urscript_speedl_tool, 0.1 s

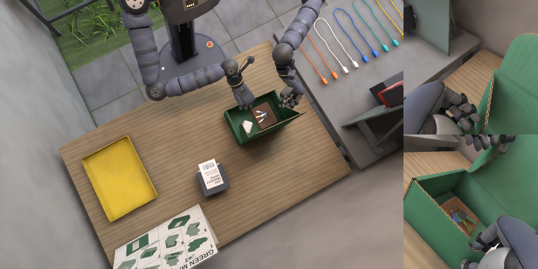R 202 1126 324, 9 99 -12, 61 -16 -78, 0, tips 16 44 123, 18 56 126, 5 53 125, -13 50 121, -27 49 109. L 340 996 274, -25 74 -63, -97 -19 16, 15, tips 16 -30 124, 23 -61 126, 4 -59 125, -12 -57 122, -28 -56 109. Base. Camera 1174, 0 99 15, 100 0 0

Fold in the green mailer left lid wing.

speedl(in_tool([0.000, 0.000, 0.000, 0.00, 0.00, 0.00]), a=5) # right
rq_move(255) # right
set_thumb([0.000, 0.000, 0.000]) # right
set_index([0.000, 0.000, 0.000]) # right
set_middle([0.000, 0.000, 0.000]) # right
set_ring([0.000, 0.000, 0.000]) # right
set_little([0.000, 0.000, 0.000]) # right
speedl(in_tool([0.050, 0.008, 0.076, 0.13, 0.06, -0.03]), a=5) # left
rq_move(182) # left
set_thumb([-0.002, 0.070, 0.002]) # left
set_index([-0.005, -0.064, -0.024]) # left
set_middle([0.000, -0.077, -0.006]) # left
set_ring([-0.001, -0.059, -0.010]) # left
set_little([-0.004, -0.059, 0.001]) # left
set_base([0.000, 0.000, 0.00])
